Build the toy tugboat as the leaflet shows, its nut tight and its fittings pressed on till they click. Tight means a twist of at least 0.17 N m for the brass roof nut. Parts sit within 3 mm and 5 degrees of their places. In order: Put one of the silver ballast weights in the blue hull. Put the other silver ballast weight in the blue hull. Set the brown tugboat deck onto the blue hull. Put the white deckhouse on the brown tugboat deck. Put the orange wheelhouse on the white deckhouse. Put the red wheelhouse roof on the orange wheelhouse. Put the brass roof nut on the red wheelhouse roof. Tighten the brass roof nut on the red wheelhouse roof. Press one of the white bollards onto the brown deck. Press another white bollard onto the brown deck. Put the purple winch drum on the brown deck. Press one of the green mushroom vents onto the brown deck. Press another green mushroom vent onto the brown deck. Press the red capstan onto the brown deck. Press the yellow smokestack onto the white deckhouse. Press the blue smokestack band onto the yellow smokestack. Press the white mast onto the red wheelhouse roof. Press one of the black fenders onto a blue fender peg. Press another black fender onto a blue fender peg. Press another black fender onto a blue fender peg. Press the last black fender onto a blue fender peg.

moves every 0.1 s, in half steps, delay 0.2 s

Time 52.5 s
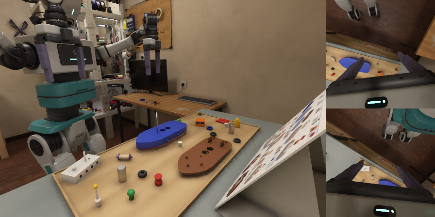C517 R413517404500600500534500594128e350440362 L489520479500600500534500594128e462464548

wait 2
R501500497
R501498493499504498500
R498496488501506497500
R498494483501506497500e478502498
R498492479501508497500e474500502
R499490476500510496500e470502500
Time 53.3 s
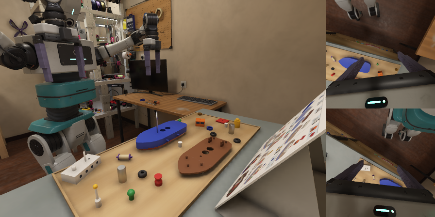C517 R413516402501600500536499593128e349441361 L489520479500600500534500594128e462464548

R497490472502512495500e468508494
R495488469503514494500e463512494
R493488465503514494500e459514494
R492490463503516494500e459518494
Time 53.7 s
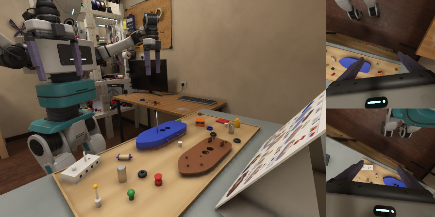C517 R412514397505600501543497590128e342442361 L489520479500600500534500594128e462464548

R492490463505516493500e456520494
R490490464507516492500e454524494
R489492465507516492500e455530492
R488496468510516493500e457534491
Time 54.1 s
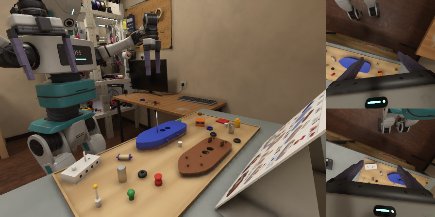C517 R410512389511599504553491584128e333446359 L489520479500600500534500594128e462464548

R489500470511514492500e460538492
R490502472511512492500e461542491
R490504476514512493500e467548488
R493506481514510493500e473550487
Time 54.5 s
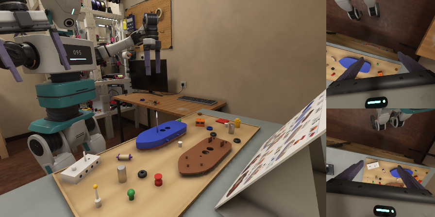C517 R408511381518598511562480576128e323455357 L489520479500600500534500594128e462464548

R495510487514508493500e477552487
R499514494517504493500e485554485
R502514499517502493500e496556484
R506516503515500494500e502556483
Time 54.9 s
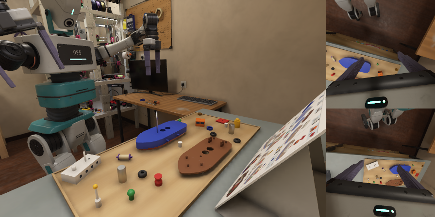C517 R406512377526594520566467568128e316467354 L489520479500600500534500594128e462464548

R510516511515496494500e509556482
R513516516514492497500e521550480
R517516520512490498500e527548479
R519516524510488497500e532546479
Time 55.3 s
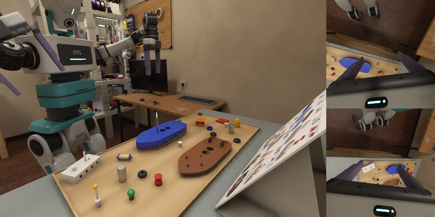C517 R408515378531589533563455563128e316479351 L489520479500600500534500594128e462464548

R521512527508486498500e537536481
R520510530504484500500e544526481
R520510530503484501500e548522484
R520508530501484502500e549512486 Le499500498
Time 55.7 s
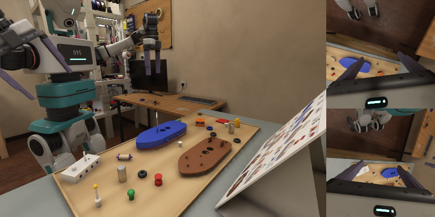C517 R411518383529586542557449564128e323489346 L489520479500600500534500594128e462464548

R517508529496482502500e551504489
R518506531492480502500e555494489 Le500500500
R517506525491484505500e551486494
R514504518488486504500e546480497
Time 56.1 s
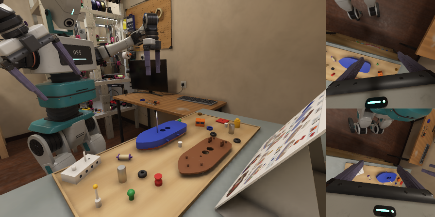C517 R416521390522586546548449572128e334492343 L489520479500600500534500594128e462464548

R510504515487486505500e542472498
R510504511485486506500e538470499
R509502504484488504500e535468502
R507502501484490504500e530464505
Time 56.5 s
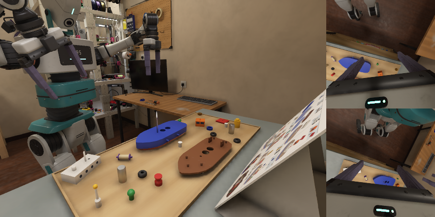C517 R419522395513590541540458581128e345487342 L489520479500600500534500594128e462464548

R505500497482492505500e525464505
R503498492482494505500e522460509
R502498487481496503500e516460510
R502496486481498503500e512462510
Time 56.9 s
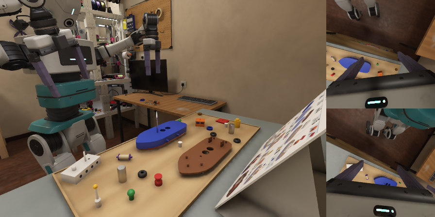C517 R421522395507595529535470589128e352479342 L489520479500600500534500594128e462464548

R501496484482498505500e513462511
R501496484484498504500e508466511
R501494484486500503500e506470511
R498494483488500502500e501470511
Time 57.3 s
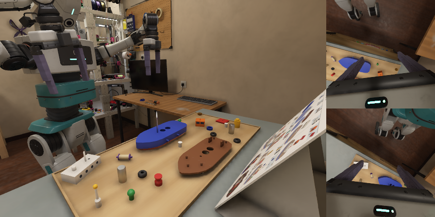C517 R421521392503599516533484593128e355471345 L489520479500600500534500594128e462464548

R498494483488500502500e500474509
R499494485489500501500e500478509
R499494489492502502500e499482507
R498496492494502501500e500488504
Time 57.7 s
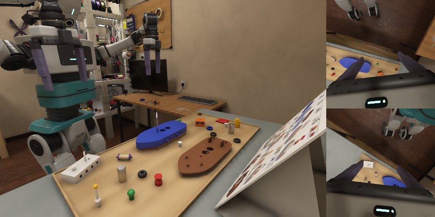C517 R421520388501600505533495594128e356464347 L489520479500600500534500594128e462464548

R499498494496500500500e499494503
hold
hold
hold
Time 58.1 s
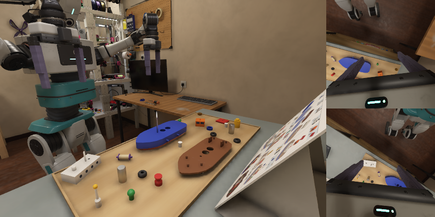C517 R421519386500600500534500594128e356461348 L489520479500600500534500594128e462464548

R500506500 L500506500
R500520500e500518500 L500520500e500520500
R500534500e501534502 L500534500e500536500
R500538500e501540502 L500540500e500542500
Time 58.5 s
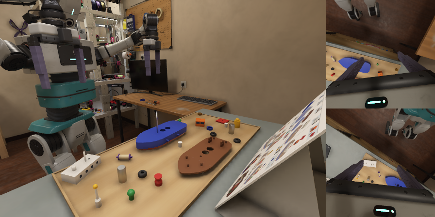C517 R421520386500600500534500594128e356461348 L489521479500600500534500594128e462465548

R500532500e500534500 L500532500e500534500
R500518500e500520500 L500518500e500520500
hold
hold
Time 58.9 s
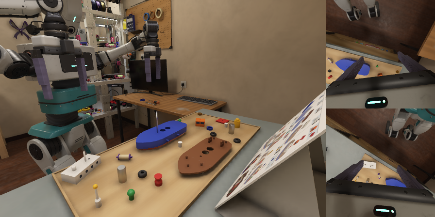C517 R421528386500600500534500594128e356469348 L489529479500600500534500594128e462473548

hold
hold
B500500501
B500500509
B500500523
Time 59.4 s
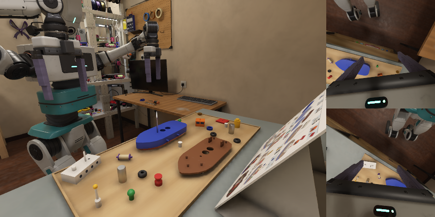C517 R421528386500600500534500594128e356470348 L489529479500600500534500594128e462473548

B500500539
L502500504 B500500552
R501500502 L500500504 B500500561
B500500566
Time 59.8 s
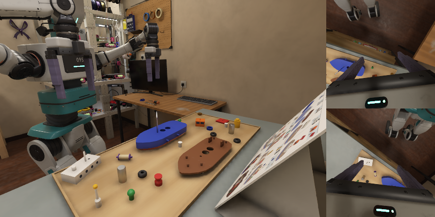C517 R429528391500600500525500597128e365470348 L489529490500600500526500597128e457473555

R501500502 B500500569
B500500568
B500500563
B500500554
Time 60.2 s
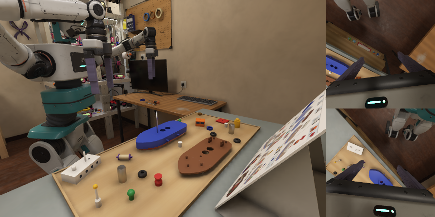C517 R446528408500600500505500600128e391470352 L484529517500600500505500600128e440474573

B500500542
R501500497 B500500529
L501500497 B500500514
R498500496 L503500496 B506500504
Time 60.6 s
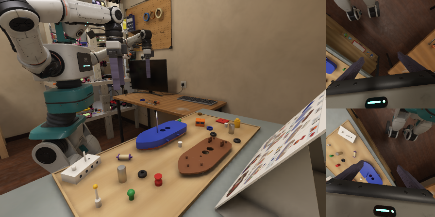C517 R456528423500600500489500599128e413470360 L476529536500600500489500599128e423474586

B518500501
B533500504
B546500507
B552500508
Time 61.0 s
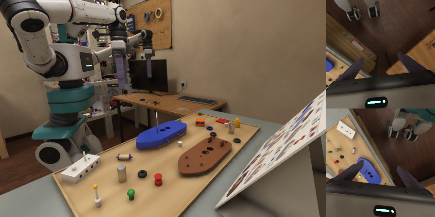C517 R461528424500600500488500599128e419470361 L480528538501600500488500599128e423474587

R503502501 B552501507
L497500499 B546501507
B534500505
B519500503
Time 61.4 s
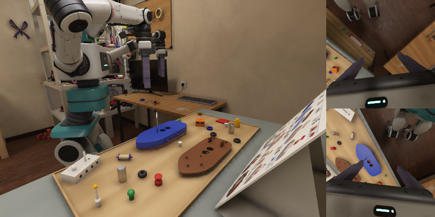C517 R486528430500600500485500599128e443470366 L502529544500600500485500599128e443474591

B506500499
B501500492
B502500481
B506500471
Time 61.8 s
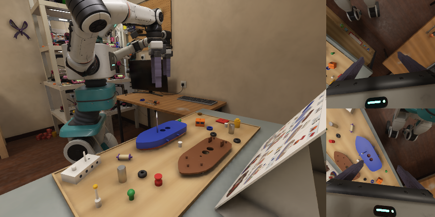C517 R493528431500600500485500599128e455470368 L509529546500600500485500599128e452474594

R501502497 L504500498 B510499461
B513499452
L501500497 B515500445
B516500438
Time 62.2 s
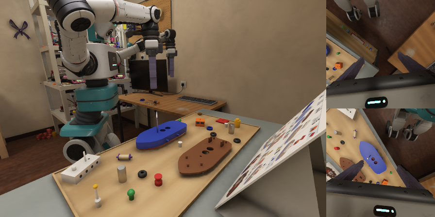C517 R490528422500600500495500600128e447470363 L518529534500600500495500600128e463474588

R500500500 B517499432
R499500498500502500500 L501500497 B518498428
B519498425
B519499423
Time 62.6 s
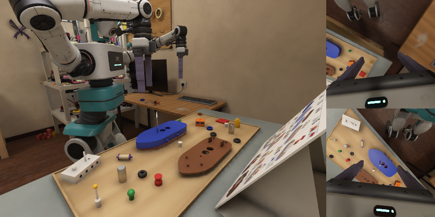C517 R483528404500600500515500599128e429470356 L532529509500600500515500599128e489473574

B519499423
B519499424
B519499426
B518499429
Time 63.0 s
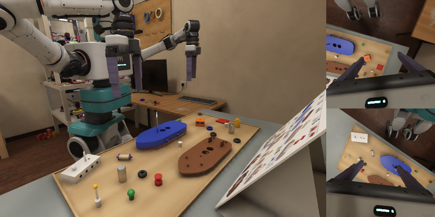C517 R470528385500600500539500592128e406470351 L543529475500600500538500592128e516473548

B516499435
B515499442
B513499449
L501500502 B511499457
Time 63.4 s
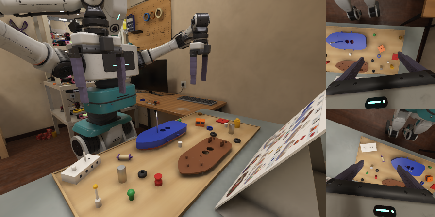C517 R455528372500600500558499582128e385470352 L545529444500600500557500582128e535473520

B508500466
B506500475
R501500502 B503500485
R503500501 L502500504
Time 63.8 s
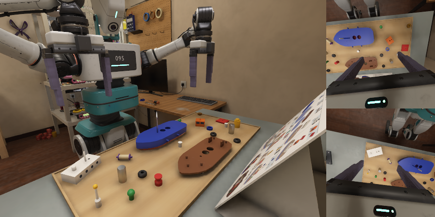C517 R445528365501600500567499575128e371470355 L543529427500600500566500575128e544473501

hold
L501500502
R500500500500498500500
hold
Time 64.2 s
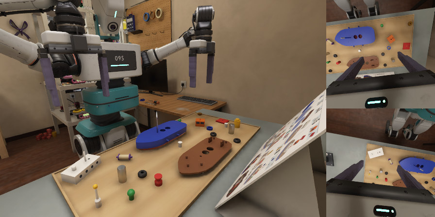C517 R443528365500600500569500573128e369470356 L543529424500600500568500573128e545474498

hold
hold
R510516493500498500460 L515516499500498500460
R524538485500498500460 L534538496500498500460
R543564473500494500460 L557564493500494500460
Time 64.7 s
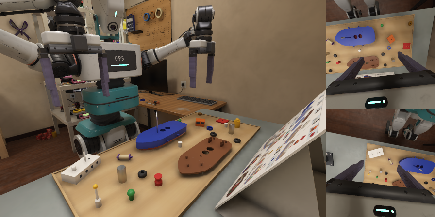C517 R443528365500600500568500573128e369470356 L543529424500600500568500573128e545474498

R558586463500492500500 L574584491500492500460
R563596461500490500500e563514483 L582594489500490500460
R565598460499488498460e567516486 L584596488500488500465
R565596460499488498460 L582594489499488498500
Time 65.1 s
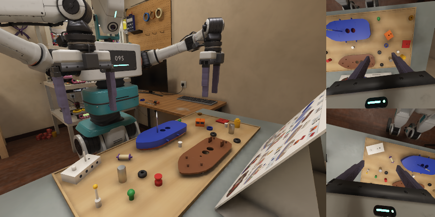C517 R450539360500600501565500576122e377473352 L552539422500600500565500576083e547481496

R561592461499490498469 L579590488499490498500
R547572469 L562570493499494498500
R530546480498496496500 L540544495
R515520490 L521518496
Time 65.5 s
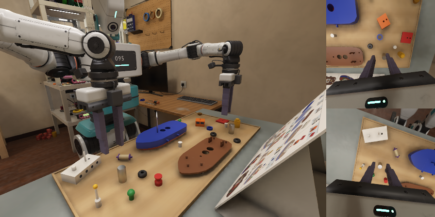C517 R466563350499600501558500581040e393478349 L573563420499600501558500581040e548492490

R505506497 L505506497
hold
L500500500500498500500
hold
